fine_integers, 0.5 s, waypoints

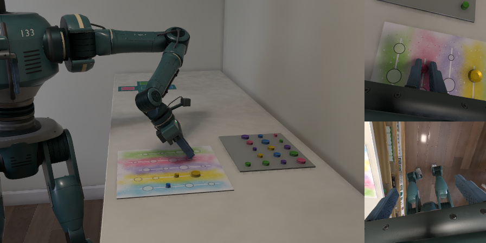R 347 -61 281, 0 0 -100, 0 -100 0, 110. L 345 462 26, 21 54 -82, 93 -36 0, 16. Base. Camera 1334 -53 510, -85 42 -33, 45 90 0
34732,-6058,28101,-31405,17,-5,11000,34466,46247,2566,-22338,-15300,-7111,1561,0,0,0

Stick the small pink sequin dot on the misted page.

34741,-6055,28107,-31407,17,-12,11000,34482,46253,1972,-22351,-15292,-7125,3061,2,-5,0
